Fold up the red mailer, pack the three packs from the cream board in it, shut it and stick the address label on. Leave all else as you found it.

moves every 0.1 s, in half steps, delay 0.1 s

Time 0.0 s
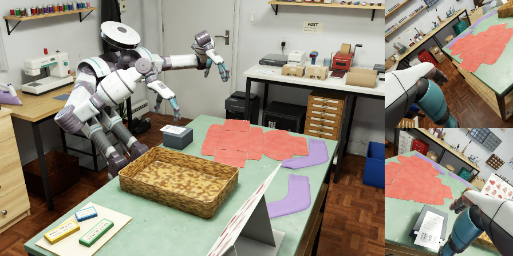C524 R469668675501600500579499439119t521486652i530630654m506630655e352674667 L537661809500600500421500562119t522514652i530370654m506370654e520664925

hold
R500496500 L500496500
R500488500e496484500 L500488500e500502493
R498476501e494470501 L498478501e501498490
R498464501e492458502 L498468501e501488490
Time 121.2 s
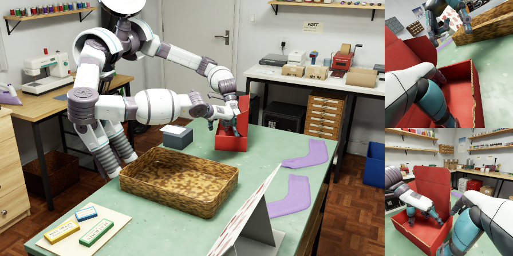C524 R536671645507584554599486509060t521503653i521613655m508554593e399621576 L553700681502600493468508594085t521514652i523370653m508446602e523649822

Li506500501m498430545
Lm499439522
hold
Lm500489499
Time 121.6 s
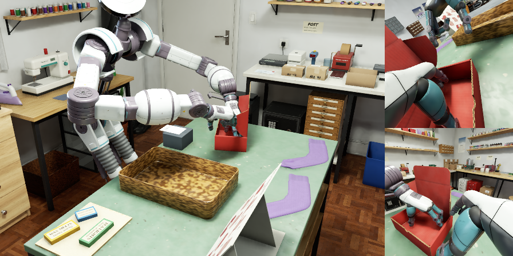C524 R536671645507584554599486509060t521503653i521613655m508554593e399621576 L553700681502600493468508594119t521514652i530370653m505376655e523649822

hold
Ri500501500m500500501
Rt500496500i502505500m500501512
Rt500491500i505511500m498511535
Rt500486499i504510500m497544555
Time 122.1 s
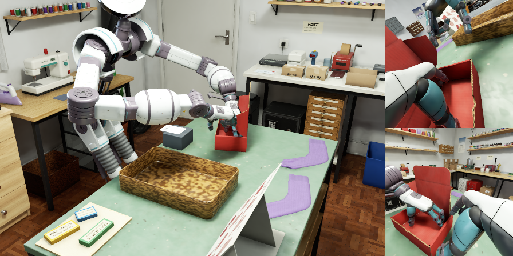C524 R536671645507584554599486509061t521502653i522614655m508554596e399621576 L553700681502600493468508594119t521514652i530370653m505370654e523649822

Rt500488498i504508499m498570545
Ri503506499m500561522
Ri504505499
Rm500512499
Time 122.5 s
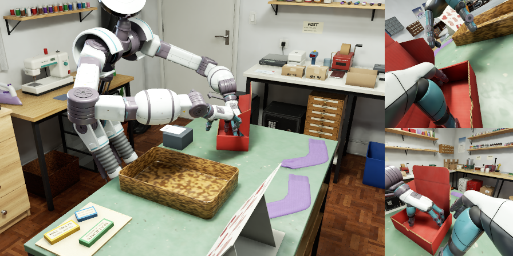C524 R536671645507584554599486509114t521488652i527626654m506619655e399621576 L553700681502600493468508594119t521514652i530370653m505370654e523649822

hold
Rm500502500
hold
hold
hold
Ri500501500
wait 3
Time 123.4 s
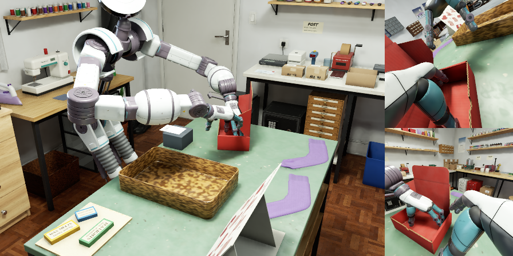C524 R536671645507584554599486509119t521487651i530630653m506630654e399621576 L553700681502600493468508594119t521514652i530370653m505370654e523649822

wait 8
Ri501500500
hold
hold
hold
hold
hold
hold
Ri500500499
hold
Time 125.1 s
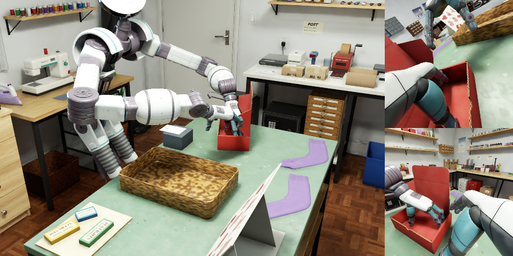C524 R536671645507584554599486509119t521487651i530630653m506630654e399621576 L553700681502600493468508594119t521514652i530370653m505370654e523649822

Ri499501500
hold
hold
hold
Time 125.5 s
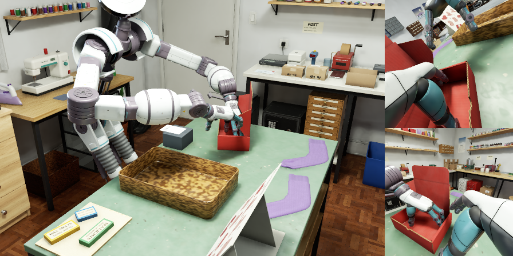C524 R536671645507584554599486509119t521487651i530631653m506630654e399621576 L553700681502600493468508594119t521514652i530370653m505370654e523649822

Ri500499500
hold
hold
hold
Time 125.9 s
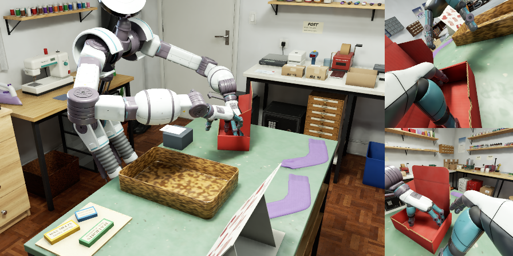C524 R536671645507584554599486509119t521487651i529630653m506630654e399621576 L553700681502600493468508594119t521514652i530370653m505370654e523649822

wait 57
R495500493497500501500t500502501i500498501 L501494503500498500500i500502501m500501500
R466498458485502503500t500511502i500492501m500496500 L499462511500488500500t500497501i500507501m500504500
R433496422471504507500t500514502i500488501m500492500 L497424521501476498500t500493501i500511501m500508500
R413492402464506507500t500514501i500488500m500490500 L485400540496464495500t500490501i500511500m500510500
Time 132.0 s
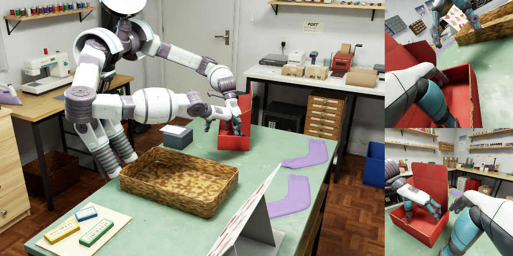C524 R532672639506588548599488509112t521493653i529623655m506628654e396620576 L553695682503600493462508592117t522512652i530376655m505373654e523648822

R411494401462506507500t500511500i500490500m500490500 L470398559489458494500t500490500i500510500m500511500e488484559
R414496400461506508500t500504500i500495500m500490500 L457422586489452494500t500490500i500510500m500511500e476492576
R417496402461506508500t500504500i500494500m500489500 L455442606494450494500t500490500i500510500m500510500e471496582
R418498400463506509500t500502500i500499500m500501500 L472450613495458497500t500490500i500510500m500510500e469488586
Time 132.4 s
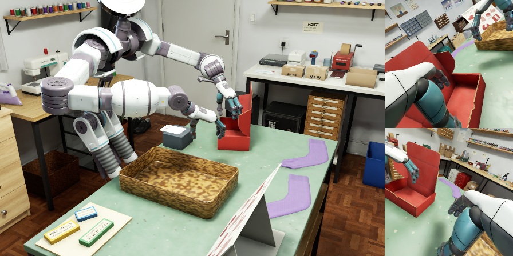C524 R514671617504597523600495506087t521505653i529612654m506615654e378610574 L546676695510599488436515576089t522498653i530390655m505387654e521645834

R417498397468506508500t500511500i500494501m500501500 L494442611496470500500t500489500i500510500m500510500e470468588
R418498393476510507500t500499500i501498500m500498500 L515430609498480504500t500489500i500511500m500511500e470448591
R417502390485514506500t500499500i501498500 L528424607498486504500t500489500i500511500m500511500e468436592
R419504391493516505500m500495500 L537420607498490504500t500490500i500511500m500511500e463432592
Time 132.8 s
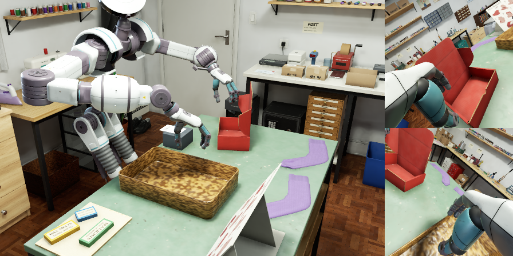C524 R497671594501600503600499500079t521510654i530607655m506612655e360603576 L546663718512598486422518560062t522485653i530404655m505400654e514639853

R419502389496516503500t500505500i500497500m500499500 L540420606497490505500t500491500i500511500m500511500e457432590
R419502389497518501500t501516499i499490500m500496500 L540420606497490505500t500491500i500510500m500511500e453432586
R420502388500518500500t500499500i499500500m500499500 L534424599497492505500t500490500i500505500m500511500
R419504389500518500500i500504500m500498500 L521452562498496504500t500490500i500506500m500505500
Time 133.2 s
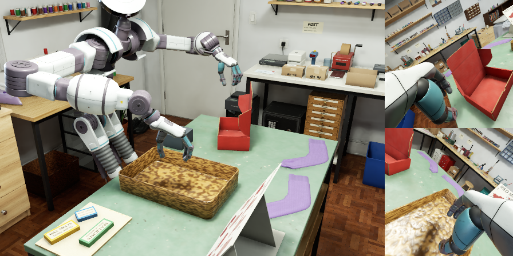C524 R480671571500600500599500488066t522518653i530601655m506608655e344596580 L553646740511598484418518554037t522473653i530417655m505415654e505625872

R420502388500518500500e449484522 L510480524t500491500m500505500
R420504388499518502500 Lt500496500
R420506388499518502500 Lt499500500m501500500
R418512393499518502500 Lt500496499i500504499m500501500
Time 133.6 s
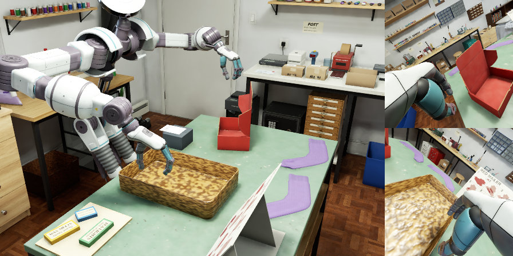C524 R464672547500600501597500475077t521509654i530607655m506607655e333592585 L555642746510598483417518553023t522464653i529422655m506421654e500620878

R414514395498516499500 L500500500t500499500i501500500m500501500
R413520397498514499500 Lt500497500i500501500m500501500
R410526398498514499500e480500512 Lt499500500i500498500
R412532399498512499500e487508507 Li500499500
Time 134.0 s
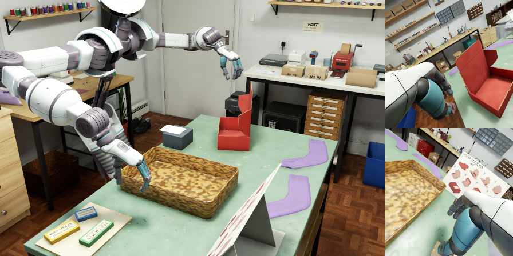C524 R446675525500600501594500465078t521509654i530607655m506607655e328589588 L555642746510598483417517553020t522462653i530423655m506421654e500620878

R414534403496512498500e491512504
R423536412496512498500
R431546426497510501500
R446556441497508501500
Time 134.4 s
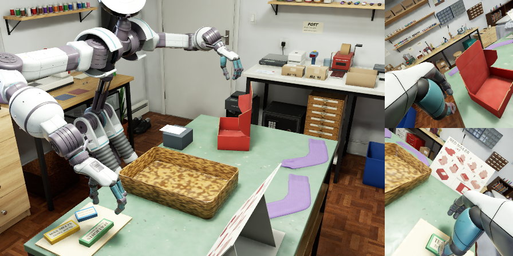C524 R429683506502600500590498457078t521509654i530607655m506607655e326592588 L555642745510598483417517553020t521462653i530422654m506421654e500620878

R461560455498506499500
R479542477
R493516492
hold
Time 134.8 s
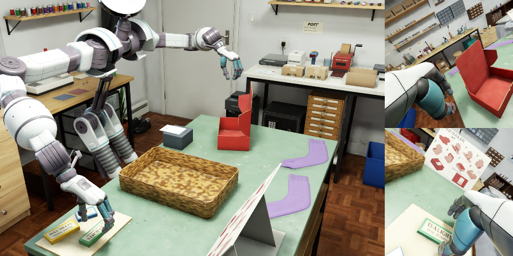C524 R422693498503600500589498454078t521509654i530607655m506607655e329595587 L555642745510598484417517553020t521462653i530422654m506421654e500621878

R501498503499500502500
hold
hold
hold
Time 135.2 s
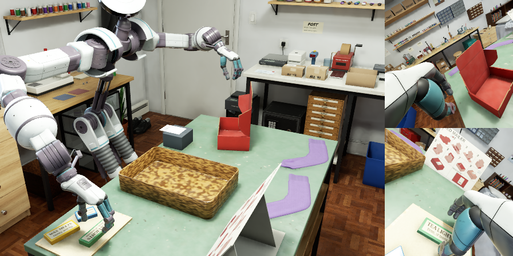C524 R422692498502600499589498454078t521509654i530607655m506607655e329595587 L555642746510598483417517553020t521462653i530422654m506421654e500620878

hold
hold
R503498499 L503498499
hold
L501500498
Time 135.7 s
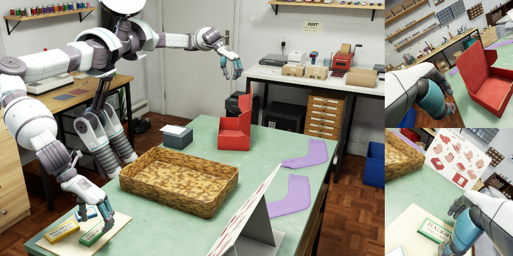C524 R422692498502600499589498454078t521509654i530607655m506607655e329595587 L555642745510598484417517553020t521462653i530422654m506421654e500621878

hold
hold
R498524508t500503500i500497500m500496500
R496546516t500504500i500496500m500495500
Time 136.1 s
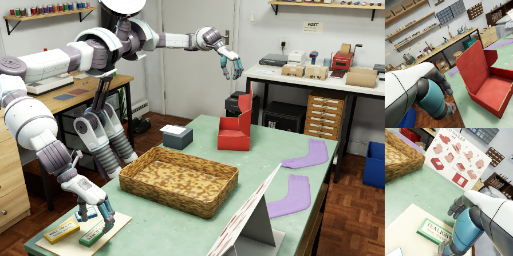C524 R423693498502600499589498454077t521509654i530607655m506607655e329595586 L555642745510598484417517553020t521462653i530422654m506421654e501621877

R496548511i500496500m500495500
R497534505t500503500i500495500m500495500
R499526502t500503500i500495500m500495500
R499520502t500503500i500495500m500495500
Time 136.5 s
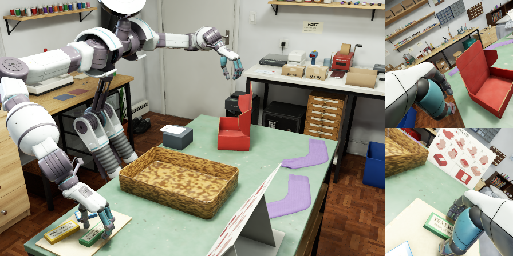C524 R422701500502600499589498454067t521513654i530601655m506600655e331596586 L555642745510598484417517553020t521462653i530422654m506421654e501621877

R500512500t500504500i500495500m500495500
Ri500495500m500495500
Rt500504500i500495500m500495500
Rt500505500i500495500m500495500
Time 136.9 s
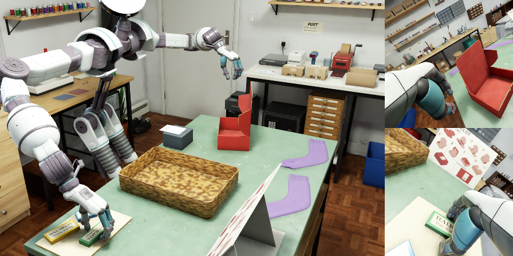C524 R422703500501600499589498454058t521515654i530595655m506594655e332596585 L555642745510598483417517553020t521462653i530422654m506421654e501621877

Ri500494500m500495500
Rt500506500i500494500m500495500
Ri500494500m500495500
Rt500506500i500494500m500495500
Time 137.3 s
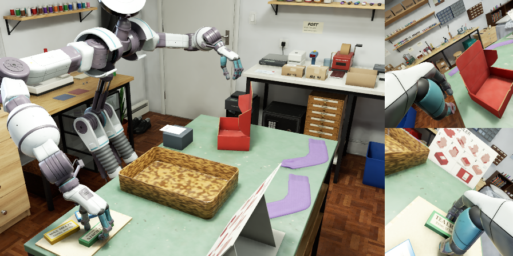C524 R422703500501600500589499454051t521516654i530588655m506587655e332596585 L555642745510598483417517553020t521462653i530422654m506421654e501621877

Rt500507500i500494500m500495500
Rt500508500i500494500m500495500
Rt500509500i500494500m500495500
Ri500494500m500495500
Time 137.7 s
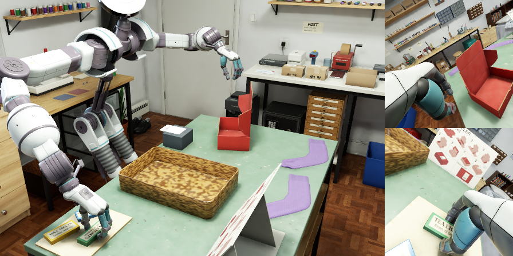C524 R422703500501600500589499454043t521517654i530580655m506581655e332596585 L555642745510598483417517553020t521462653i530422654m506421654e501621877

Rt500505499i500499499m499494499
Rt500510499i500496499m500499499
R501500498t501517498i500493498m500498499
R504468502t501523497i500489497m500497498
R508430507t501522496i500488496m500495497
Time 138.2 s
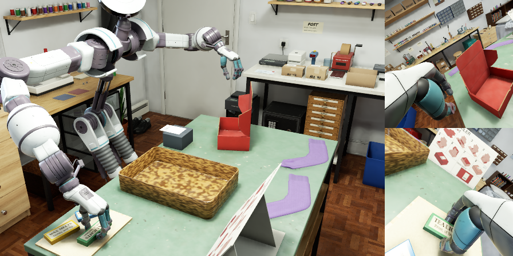C524 R422703500501600500589499454039t521519654i530578655m506579655e332596585 L555642745510598484417517553020t521462653i530422654m506421654e501621877

R521402523498498499500m500494497
R539398545500494500500t502520497e470478518
R563418569502492501500
R582444584502490501500
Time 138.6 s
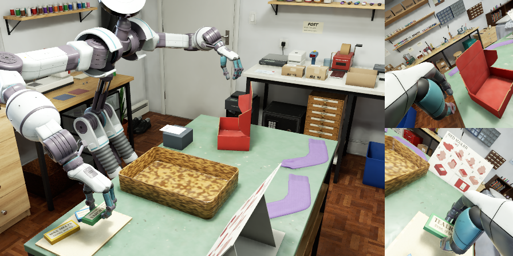C524 R428683507502600499590498456038t521520653i530578655m506579654e326591589 L555642745510598484417517553020t521462653i530422654m506421654e501621877

R591464596504488502500
R593468600504486502500
R593470601502486501500
R589474604502486501500e520510488
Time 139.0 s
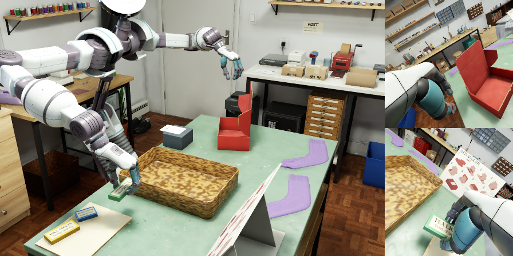C524 R446675527500600500593500464038t521520653i530578655m506579654e326588589 L555642745510598484417517553020t521462653i530422654m506421654e501621877

R588480606502484501500
R587486607502482501500
R586492609503482499500
R585496611503482499500
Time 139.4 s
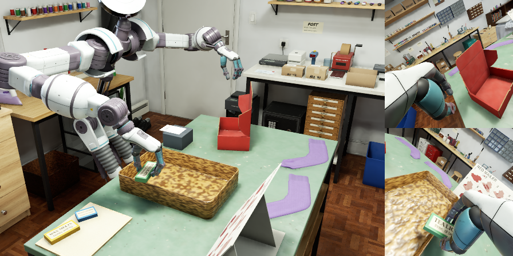C524 R464672549499600500597501475038t521520653i530578655m506579654e331590586 L555642745510598484417517553020t521462653i530422654m506421654e501621877

R584498613500482500500
R583498614500480500500
R583498614501480498500
R584498613503482499500
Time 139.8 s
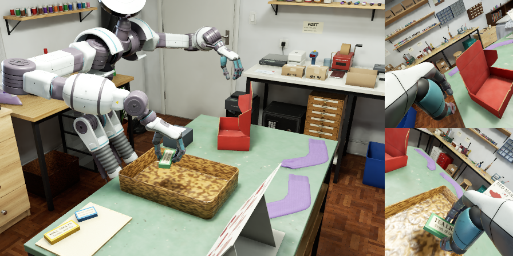C524 R481671573499600500599501488038t521520653i530578655m506579654e342594581 L555642745510598484417517553020t521462653i530422654m506421654e501621877

R584498613503482499500
R581500613501480498500
R579500614501478498500e586534481
R576502615502478496500
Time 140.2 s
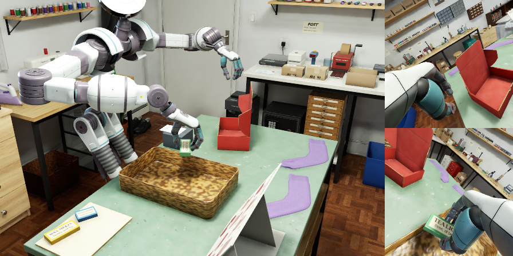C524 R498671597500600501600500502038t521520653i530578655m506579654e358602576 L555642745510598484417517553020t521462653i530422654m506421654e501621877

R575502617501478494500
R571508619501476494500
R571506619501476494500e599534498
R571506619501476494500e604532502
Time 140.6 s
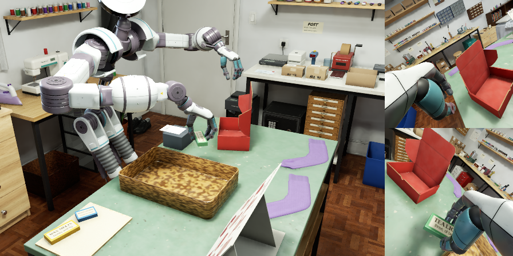C524 R513672621503600501598497519038t521520653i530578655m506579654e377610574 L555642745510598484417517553020t521462653i530422654m506421654e501621877

R569506618501478494500e605534508
R568508617503478495500e609534514
R565508618503482495500
R563510617503484495500
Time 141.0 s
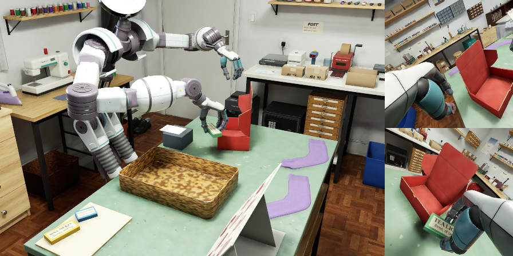C524 R528673646506600503594494534038t521520653i530578655m506579654e399617576 L555642745510598484417517553020t521462653i530422654m506421654e501621877

R561512613503486495500
R560512611501486494500e602532535
R559516608501488494500e597530540
R558522598503490495500e590530543
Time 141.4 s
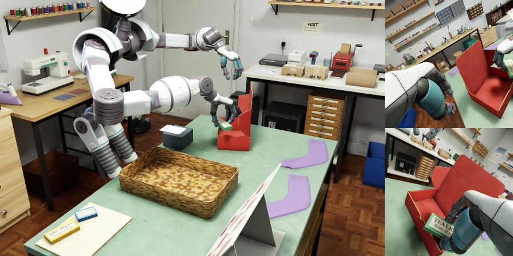C524 R540676670508600505589490544038t521520653i530578655m506579654e421624582 L555642745510598484417517553020t521462653i530422654m506421654e501621877

R554536576501494498500
R550552550500496500500
R537566527498498504500
R522576514497500505500
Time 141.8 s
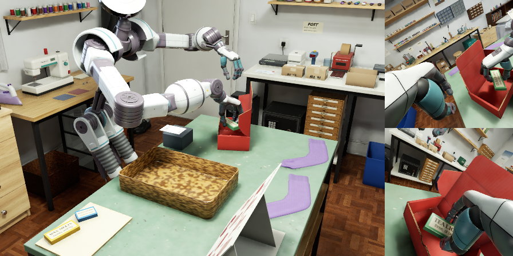C524 R551684685508599506587490548038t521520653i530578655m506579654e438631591 L555642745510598484417517553020t521462653i530422654m506421654e501621877

R509582505494502506500
R502578501493500508500e515524518
R500562500e509516512
R501540498499500502500
